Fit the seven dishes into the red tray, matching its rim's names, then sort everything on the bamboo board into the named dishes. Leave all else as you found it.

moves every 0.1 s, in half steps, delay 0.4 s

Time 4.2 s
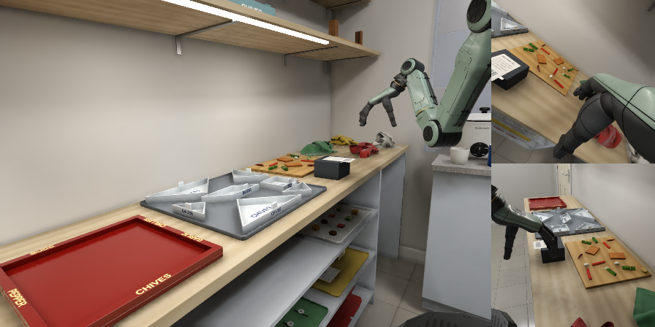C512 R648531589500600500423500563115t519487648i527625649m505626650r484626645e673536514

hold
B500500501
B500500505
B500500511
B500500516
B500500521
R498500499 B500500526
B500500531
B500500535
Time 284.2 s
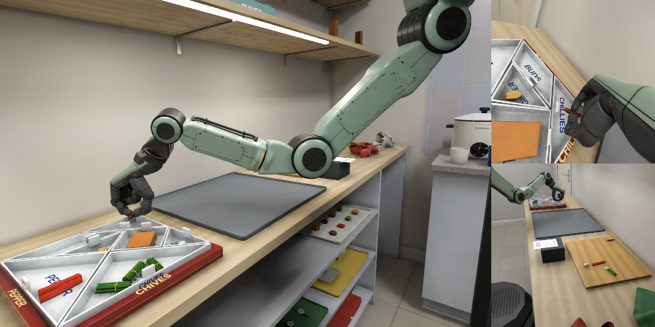C512 R421570428501600500407501536000t523542628i525567631m508553580r487550570e533534428

Rr500500502
Rm500500502
R500498500i500498499
Rt500501500i500499500m500500499r500500499
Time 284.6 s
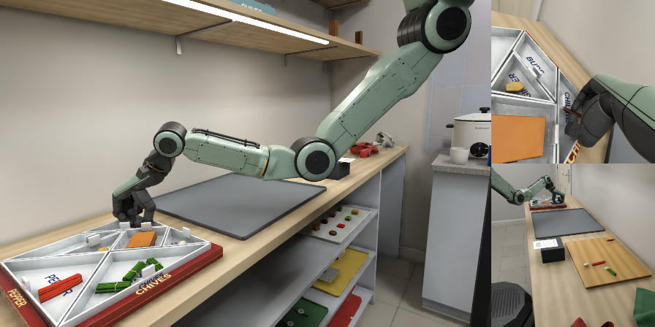C512 R421577429500600500407500536000t522542628i525566631m508553580r487550570e535536429

R500496500t500499500i500501500
Rm500500499
R500492500t500499500i500501499
R500474500t500499500
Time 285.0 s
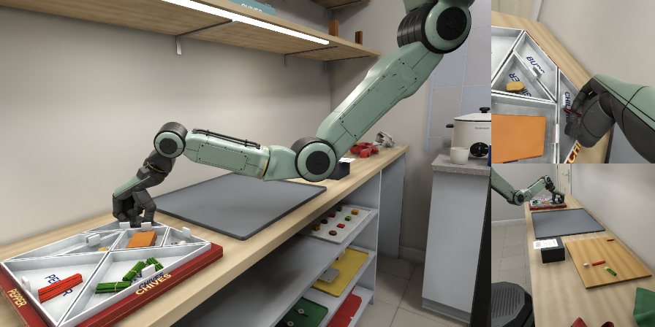C512 R421577429500600500407500536000t522542628i525567631m508553581r487550572e535536428

R500452503t500496500i499503500
R502442514498502499500t500493500i499508500m500500503r500499502
R506446529498508499500t500495500m500499506r500499505
R513464561497516500500t500499500i499505499m499500507r500499506
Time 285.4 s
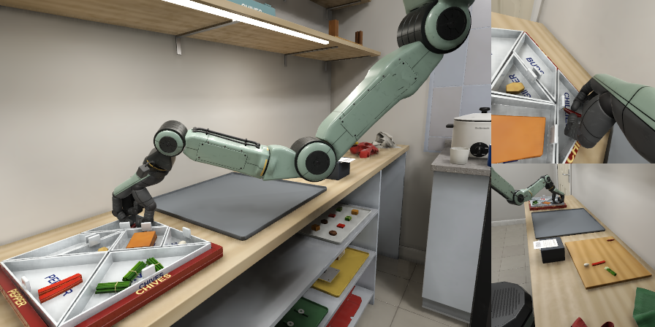C512 R421575428500600500407500536001t522540629i525568631m508553580r487550571e535536428

R520486593497524500500t500502500m499500506r500499506
R525498613497530500500
R527500622497532500500m500500502
R529500621496534502500i500499500r500500501
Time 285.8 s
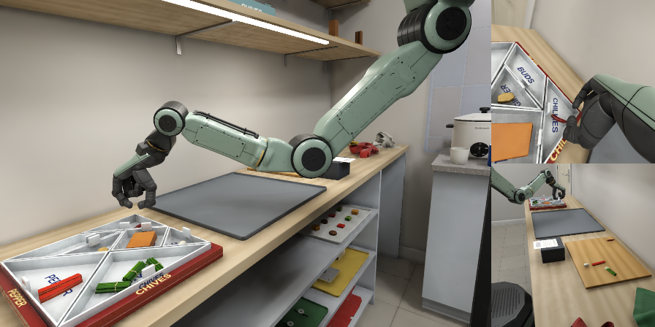C512 R422563433499600499408500540010t522535629i524575631m508552584r487549574e533534430

R529500621498534503500
R528500623499534502500
R529500626499534502500
R533500624498534503500
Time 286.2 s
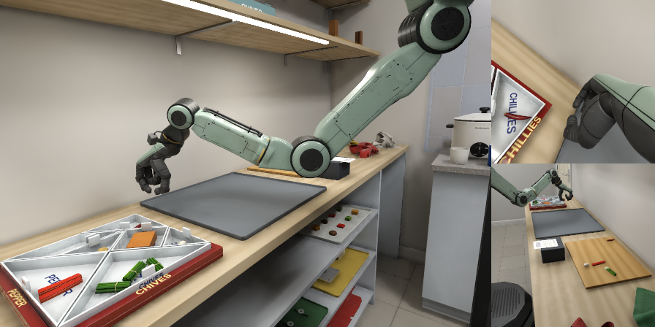C512 R428563458498600496420500560009t522537629i523576631m508552589r487548579e536536438

R537500621498534503500
R541500619500534503500
R544500617500534503500
R551500615499534504500
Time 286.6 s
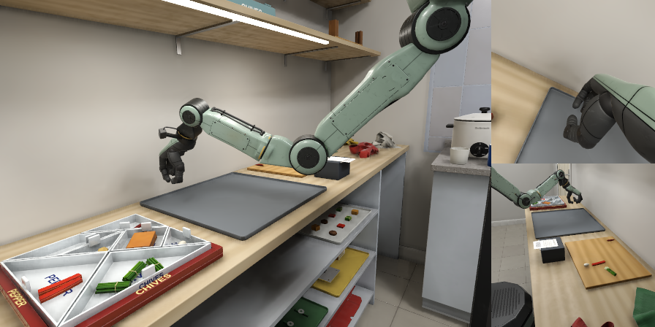C512 R434563486494600495439501579008t522537629i523576631m508552589r487548580e538537449

R555500613499534504500
R559500610500536503500
R563500608500536503500
R567500603499534504500
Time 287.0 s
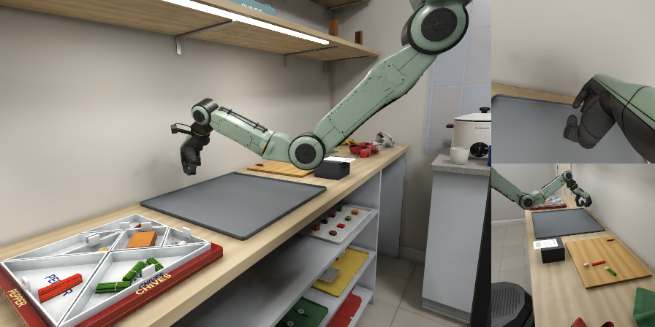C512 R443563512490599495461501592008t522537629i523576631m508552589r487548580e540536459

R572500602502534504500
R576500600502536504500
R578500597502536504500
R582500592502534504500
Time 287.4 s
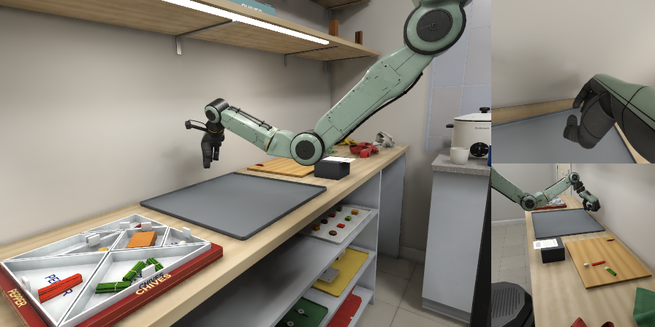C512 R457563537486599497487501599008t522537629i524576631m508552589r487548580e543535468

R586500590500534503500
R586500590500534503500
R586502590503534502500
R587506588503534502500
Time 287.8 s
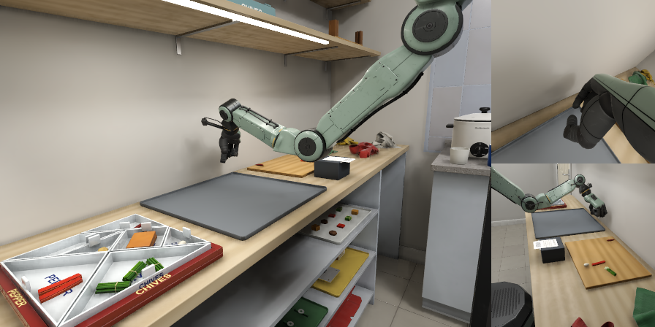C512 R474563560482598502514500599008t522537629i524576631m508552589r487548580e548535477

R585512587503534502500
R580524584503532502500
R573536576503530502500
R550542550503520502500
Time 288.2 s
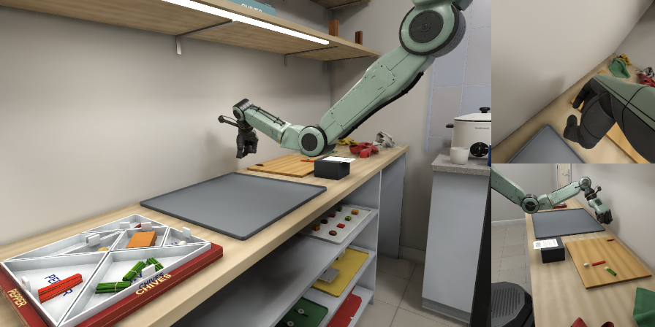C512 R493563580481598507540501592008t522537629i524576631m508552589r487548580e553533486

R526542526503510502500
R509528509503504500500
hold
hold
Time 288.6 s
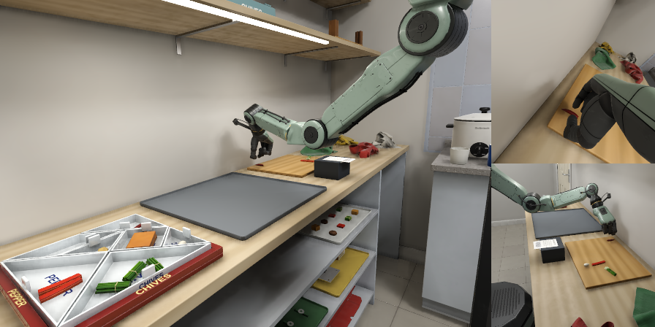C512 R510569598481597513560501580008t522537629i523576631m508552589r487548580e558529496

hold
R501512498t500498500i500502500
R498522499
R498524499
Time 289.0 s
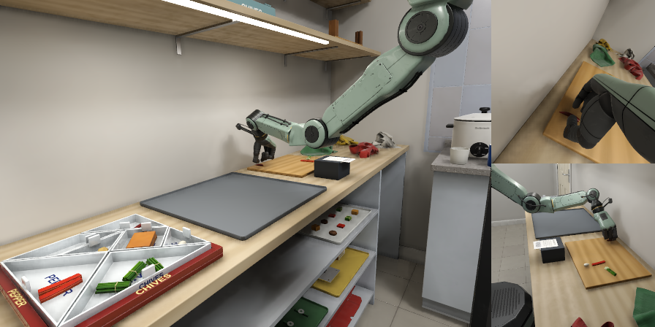C512 R512574600481597515562500578008t522537629i524576631m508552589r487548580e559528497

R500520500
hold
R500504500
R500504500
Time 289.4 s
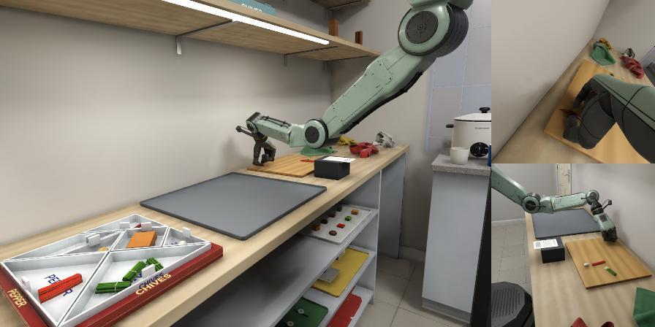C512 R512577600481597515562500578011t522535629i524577631m508552589r487548580e559529497

Rt500500501
Rt500501501i500499500
Rt500504500i500495500
hold
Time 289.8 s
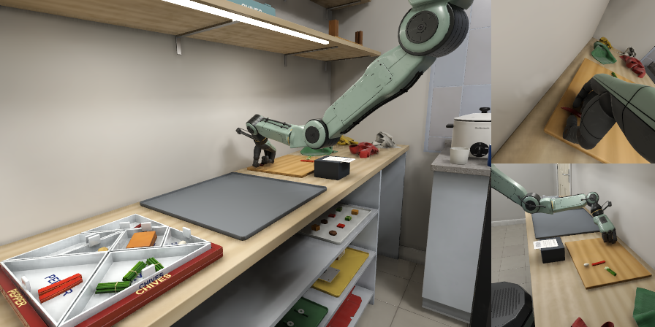C512 R512579600481597515562500578011t522535628i524577630m508552589r487548580e559529496

Ri501495500
Ri501495500
Rt500502501
Ri500495501
Rt500503501i500496501
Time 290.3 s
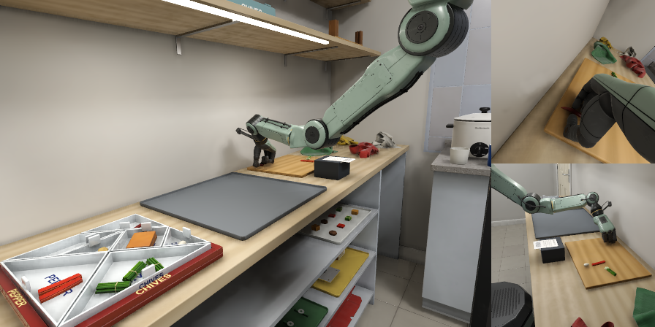C512 R512579600481597515562500578006t522538628i524573630m508552589r487548580e559529496

Rt499503500i500495500
Rt500499500i500499499
Rt500501499i500497498m500500499r500500498
Rt500502499m500500496r500500496
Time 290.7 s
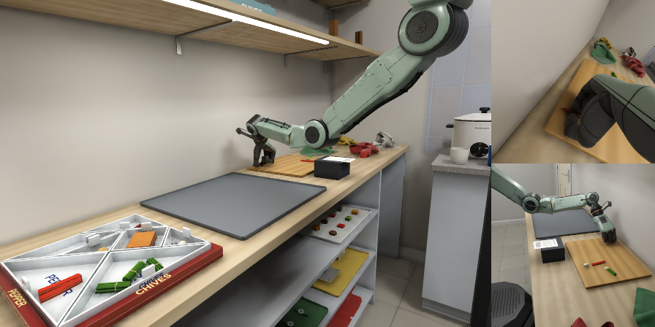C512 R512579600481597515562500578001t523540628i525568631m508552589r487548580e559529496

Rt500503500
R498498499i500497499m500500496r500500496
R498490499m500500496r500500497
R500482500m500500496r500500497
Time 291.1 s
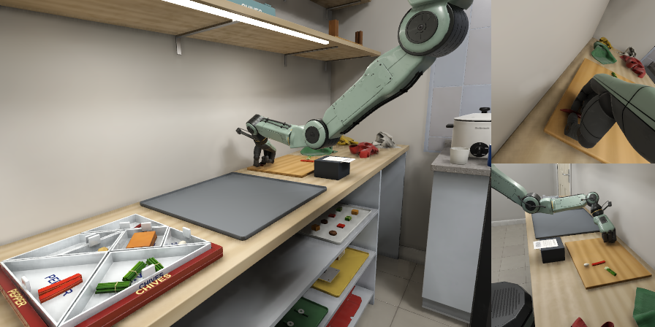C512 R512579600481597515562500578000t522541628i525566630m508552589r487548579e559529496

R502476501r500501498
R502476501
R500480500
R500490500m500500501
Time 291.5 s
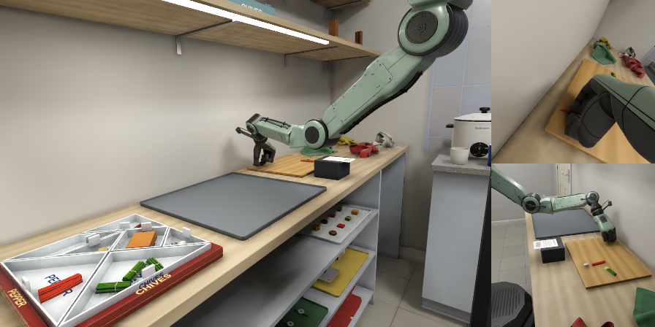C512 R512578600481597515562500578000t522541629i525566631m508553583r487548574e559529496

hold
hold
R491478491500496500500
R479458481498488499500
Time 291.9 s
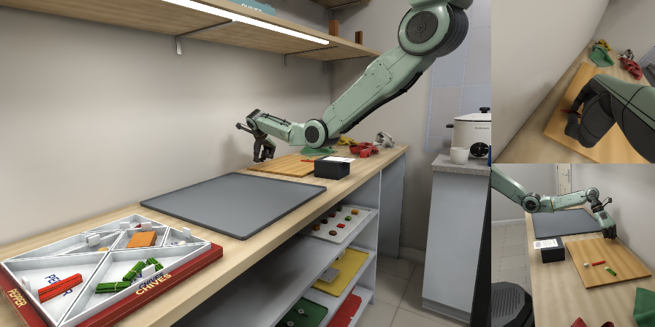C512 R512573600481597515562500578000t522541629i525566631m508552581r487549572e559528497

R455454456498476499500
R431464431498464496500
R416476418498456496500
R409488414498452496500
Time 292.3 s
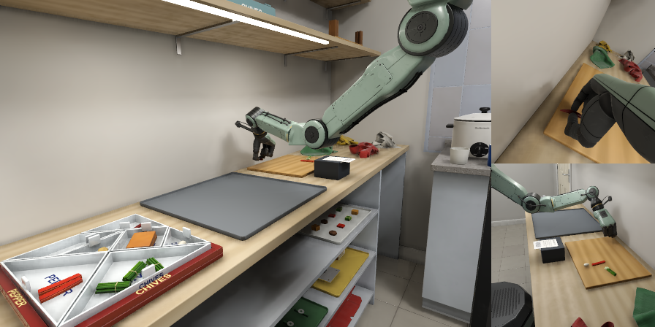C512 R510570599481597514560500580000t522541629i525566631m508552582r487549572e559528496

R408496413498452496500
R409500414498452496500
R410500412498452496500t501503499m500500499
R410500412500452497500t501504498i501496498m500501498r500501499
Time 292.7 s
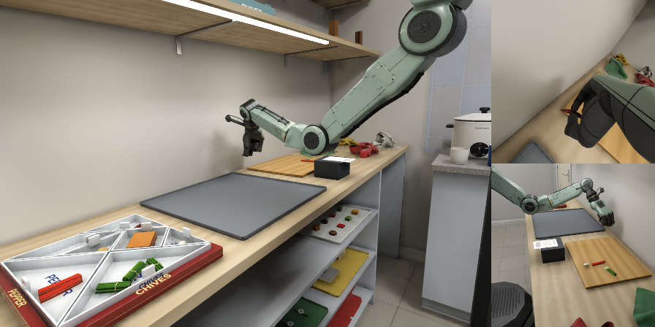C512 R495563583480598508535500594000t522541629i525566631m508552582r487549572e556532490

R413500409500452497500
R415500406500452497500m500500498r500501499
R418500405500452497500r500500499
R422500403500452497500
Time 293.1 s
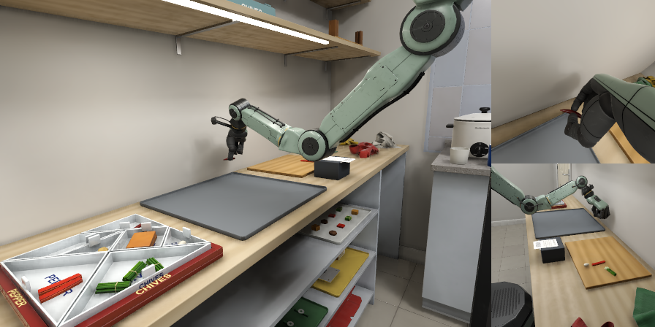C512 R475562563483598500499500600000t522541629i525566631m508552582r487549572e552535482

R425500398500450497500
R429500393500450497500
R434500392501450498500
R438500390501450498500
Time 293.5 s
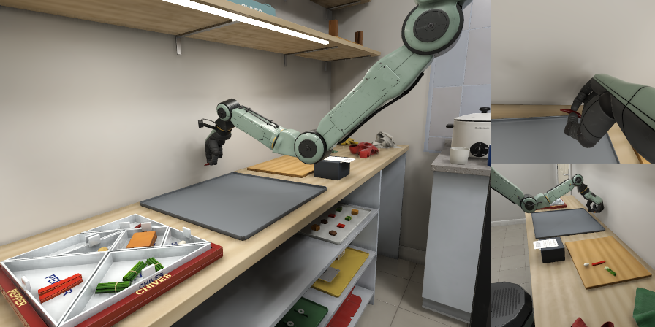C512 R457562542487599495463500593000t522542628i525566631m508553579r487550571e548536475

R443500386501452498500
R447500384501452498500
R453498383503452500500
R456498383503452500500
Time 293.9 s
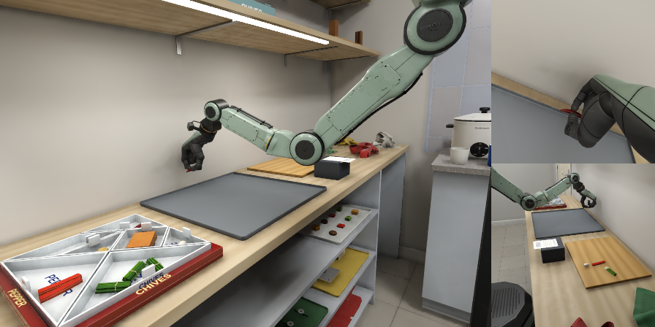C512 R441562518492599493430500572000t522542628i525566631m508553579r487550570e543535468

R459500381503452500500
R463500379503452500500
R469500378503452500500
R469500378503452500500
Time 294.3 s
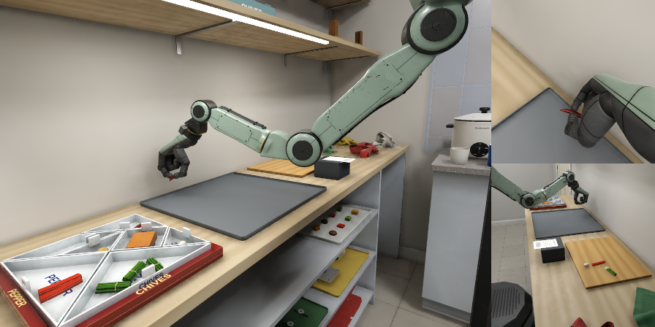C512 R430562492497600494409500542000t522542628i525566631m508553579r487550570e538534461

R469498378502452501500
R469498378502454501500
R469500380502454501500
R471504389502456501500
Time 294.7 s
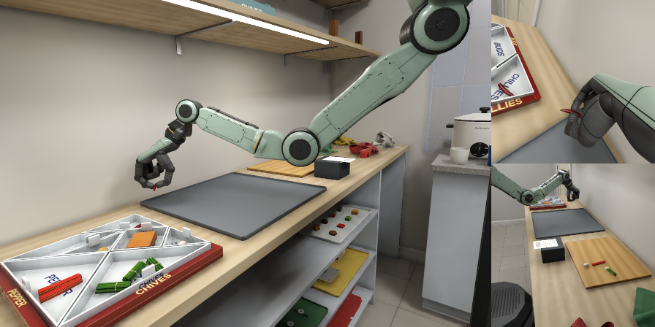C512 R423563465500600496400500506000t522542628i525566631m508553579r487550570e534532453

R478516413502468501500
R486532444500480503500
R494548474499490502500
R499554494
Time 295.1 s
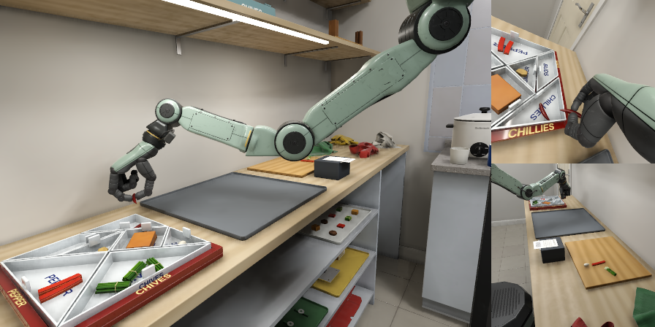C512 R416563438501600499405500470000t522542628i525566631m508553579r487550570e527526444

R499546502
R500534503t501503499i500497499
R500516503500500500500
Rt501502500m500500501r500500501
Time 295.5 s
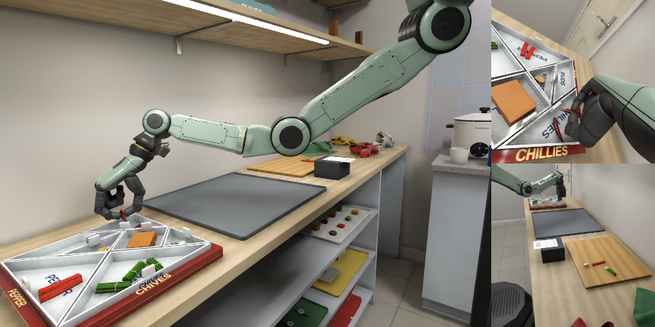C512 R413571427500600500410500457000t522542628i525566631m508553579r487550570e523522439

R499500502m500500502r500500502
hold
Ri500498499
R500498500t500501500i500499500m500500499r500500499
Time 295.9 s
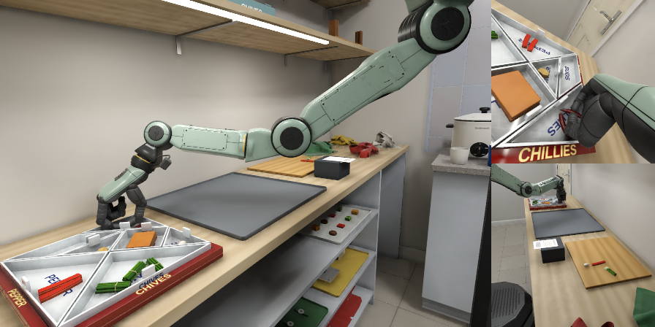C512 R413577428500600500410500457000t523542628i525566631m508553579r487550570e524523440

R500496500t500499500i500501500
hold
R500492500t500499499i500501499
R500472500t500499500i500501500
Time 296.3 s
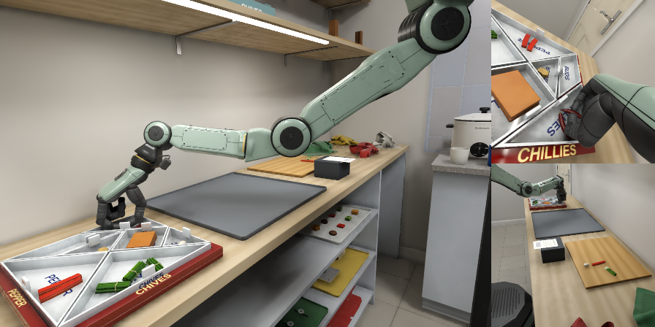C512 R413577428500600500410500457000t523541629i525566631m508553581r487550572e524522440

R502452501t500497500i499503500
R506442512500504500500t500494500i499508500m500500503r500499502
R512446528500510500500t500494500i499509499m500501504r500499505
R526466557500518500500t500497500m500500507r500499506
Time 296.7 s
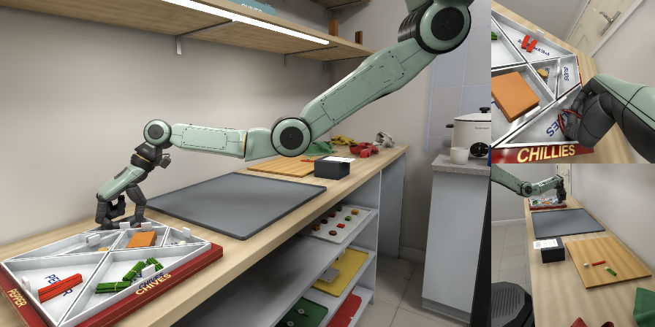C512 R413575428500600500410500457001t523540629i525568631m508553580r487550571e524522440

R539488587503528500500t499500500m500500506r500499505
R545498606503536500500t500502500m500499505r500499504
R548500612503538500500
R550502616504538498500t500501500
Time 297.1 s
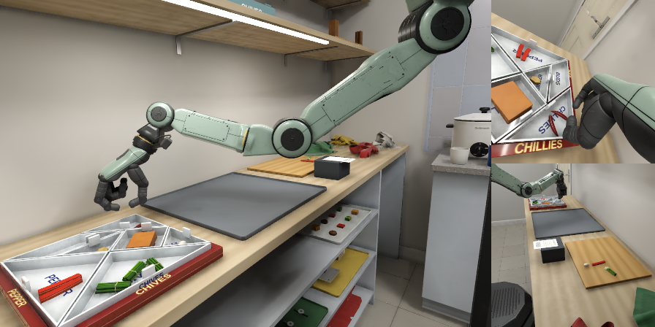C512 R415563432499600500408499462011t522534629i523576631m508553583r487549575e525523441

R550502616504540498500
R550502616506540499500
R551504619506540499500
R551502619504540498500
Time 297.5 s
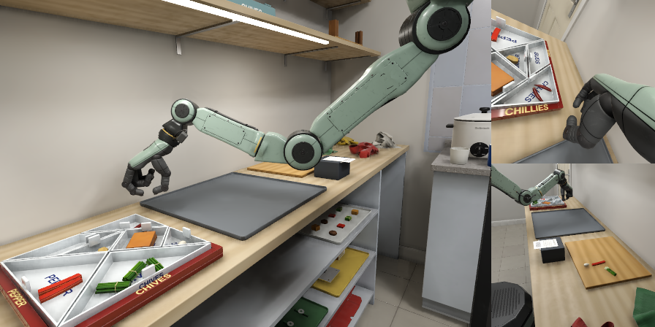C512 R425562456499600502401499488010t522535629i523578630m508552589r487548579e533533447

R550502616505538496500
R554502614505540496500
R558502612504540498500
R563500608504540498500
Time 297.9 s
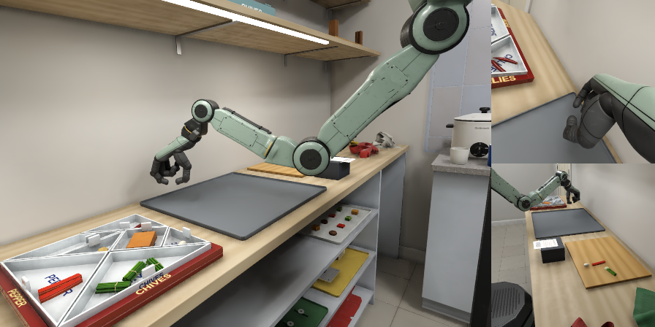C512 R435563478500600505401499515010t522536629i523578630m508552589r487548580e541539454

R569500607505542496500
R573502605505542496500
R576502600503540495500
R581502597503540495500
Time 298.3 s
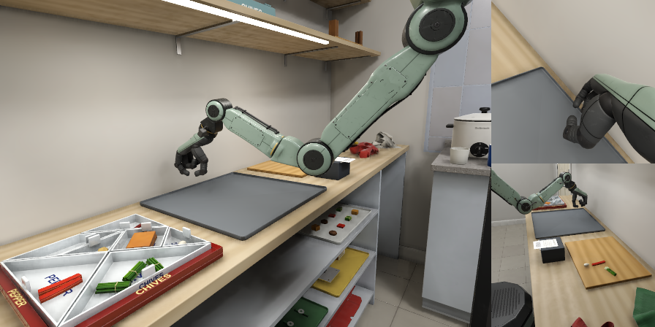C512 R449563507503600506412500547010t522536629i523578630m508552589r487548580e546541460

R585500594503542495500
R589500590503542495500
R592500587503542495500
R596502583503540495500
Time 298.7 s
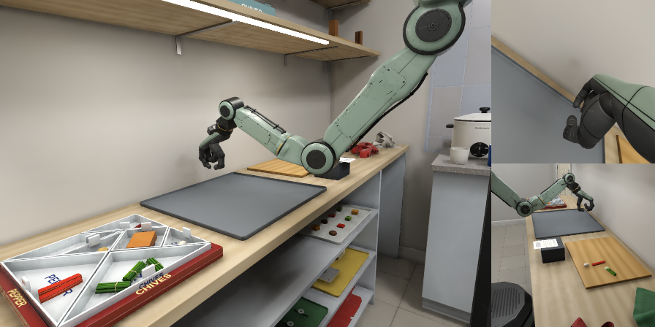C512 R465563530507600507431500572010t522536629i523578630m508552589r487548580e551542467

R598502579503540495500
R604502574502540494500
R607500571502540494500
R607500566502538494500
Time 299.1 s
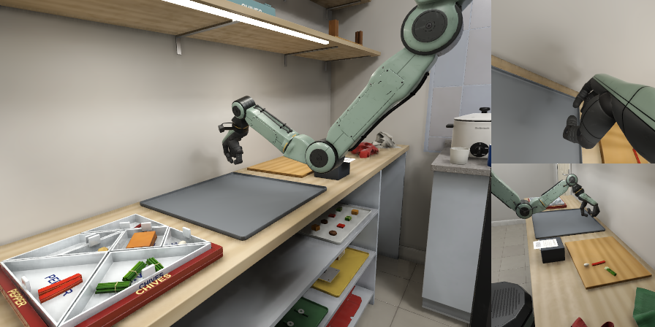C512 R485563549512599505457500590010t522536629i523578630m508552589r487548580e556543473

R610500563501538496500
R612500560501538496500
R613500555499538494500
R614500554499538494500
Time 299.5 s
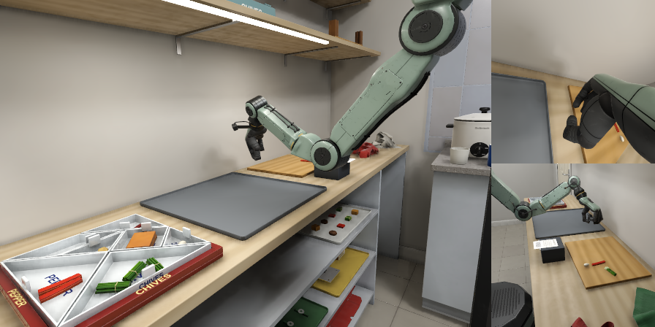C512 R509563565516599502486500599010t522536629i523578630m508552589r487548580e562543479

R616500555500538493500
R616502555499538494500
R614502556501536496500
R613506555501536496500
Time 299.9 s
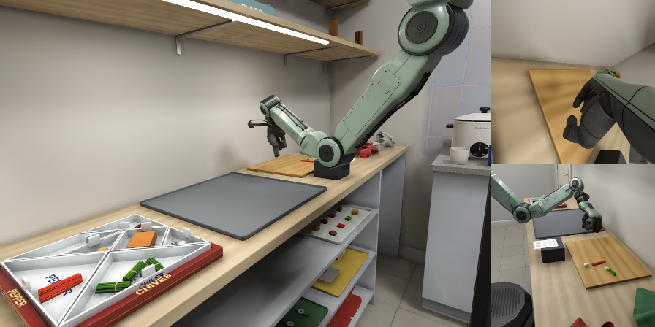C512 R534563578518598496515501599010t522536629i523578630m508552589r487548580e568542486

R614512554499536494500
R611522551498536496500
R600532546500532497500
R567542533500522497500
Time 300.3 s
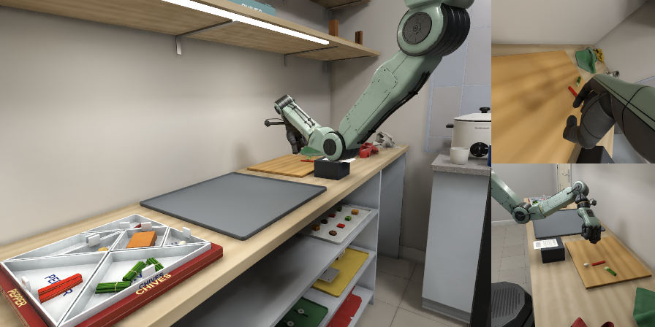C512 R560563590519598490543501590010t522536629i523578630m508552589r487548580e575539494

R534542517501512498500
R511526505
R502508501501500498500
hold
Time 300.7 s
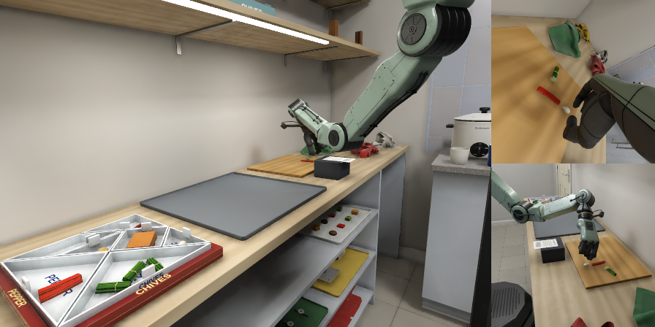C512 R581568600518597484563501578010t522536629i523578630m508552589r487548580e582534504

hold
R500508500501506498500t500498500i500502500
R500518500501512498500t500497500
R497524500500510500500
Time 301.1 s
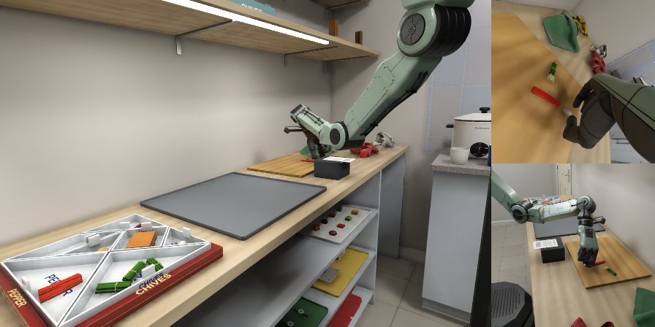C512 R585574602518597483567501574010t522536629i523578630m508552589r487548580e584533506

R497524500
R500516500500502500500
Ri500501500
R497504498
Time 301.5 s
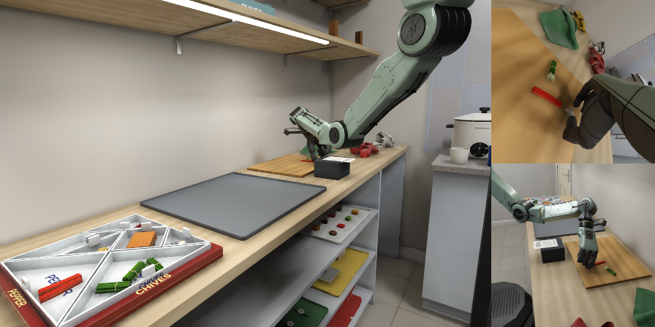C512 R585576602517597483571500570013t522534629i523579631m508552589r487548580e583532506

Ri499502501
Rt500502500i500499501
Rt500505500i500496501
hold
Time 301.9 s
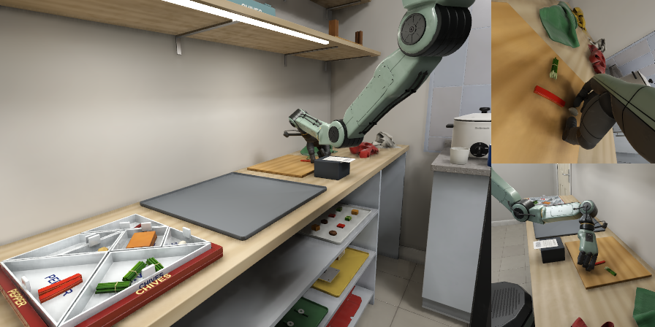C512 R585578602517597483572500569014t522533629i523579630m508552589r487548580e583531507

Ri500496501
Ri500496501
Rt500501500i500496501
Rt500501500i501495500
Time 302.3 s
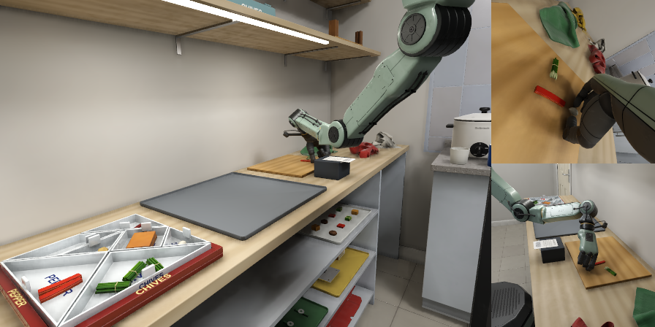C512 R585578602517597483572499569010t522536629i523578630m508552589r487548580e583531507

Rt500502500i501495500
Rt500503500i500495500
Rt500503500i500499501
Rt500500499i500499500
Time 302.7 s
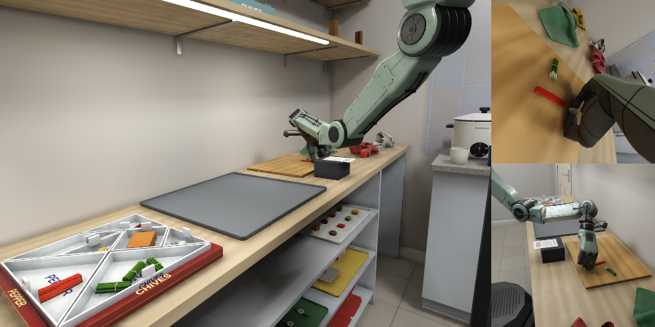C512 R585578602517597483572499569005t522538629i524574630m508552589r487548580e583531507

Rt500502498i500498499m500500497r500500497
R501504498m500500496r500500496
R501500498t501503499i501497499
R501492498m500500496r500500496
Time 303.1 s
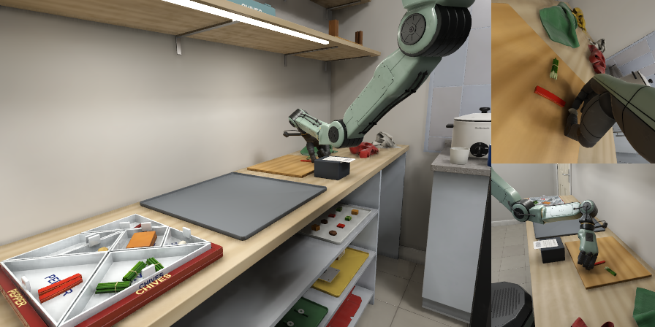C512 R585578602517597483572500569002t522540629i524570630m508552589r487548580e583531507

R501482498m500500496
R500474500i500499500m500500496r500501497
R500476500i500499500m500501498
R500482500r500502499
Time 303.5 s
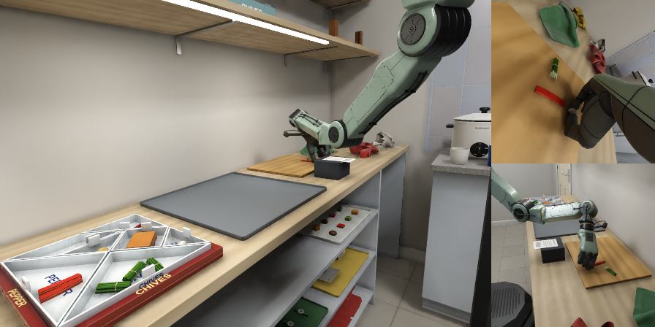C512 R585578602517597482572500569002t522540628i525570630m508552585r487548576e583531507

R500490500i500498500
Rm500500501
hold
Rt500502500i500498499
